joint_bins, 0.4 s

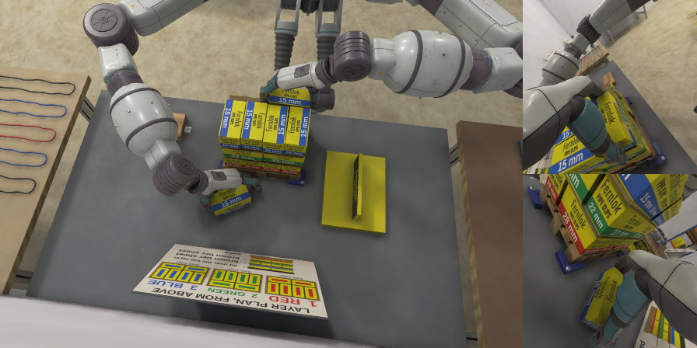R joints 118 55 -92 89 124 -67 -97, 757 -242 42, 23 12 -97, -45 89 0, 119, tips 21 -23 147, 30 139 148, 6 140 149. L joints 128 38 -83 127 100 -57 -6, 510 -82 217, 3 -3 -100, 7 100 -3, 118, tips 21 10 152, 30 -131 152, 6 -125 155. Torso joints 314. Camera 1075 -135 1037, -38 -2 -93, -6 100 1

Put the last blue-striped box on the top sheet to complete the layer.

127 128 128 127 128 128 127 255 128 137 133 128 120 133 128 118 132 127 128 128 128 128 128 128 254 128 145 125 128 111 124 128 116 128 128
